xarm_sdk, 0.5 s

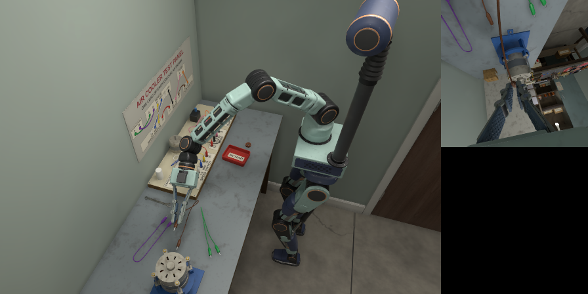R 460 595 238, -11 84 -53, -99 -13 1, 11. Base. Camera 92 1110 1245, 24 -65 -72, -95 -32 -2
arm.set_servo_cartesian([459.6, 595.3, 238.2, 179.4, 58.2, -83.3])
arm.set_gripper_position(67)
base.move(0.0, 0.0, 0.0)

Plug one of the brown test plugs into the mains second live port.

arm.set_servo_cartesian([469.9, 625.6, 355.2, 179.2, 62.8, -83.5])
arm.set_gripper_position(0)
base.move(0.0, 0.1, 0.0)
